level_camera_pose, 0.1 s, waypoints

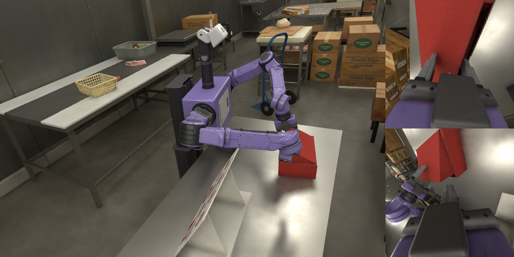R 316 688 937, 22 70 68, -38 70 -61, 0. L 393 752 1133, 26 96 -8, -92 27 29, 63. Base. Camera 883, -6 49 87, 99 12 0
R579672484522570568462570439000 L598688533526596492408527529063 B500500500

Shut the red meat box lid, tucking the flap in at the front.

R579672484522570568463570439000 L596692534540591487414542528062
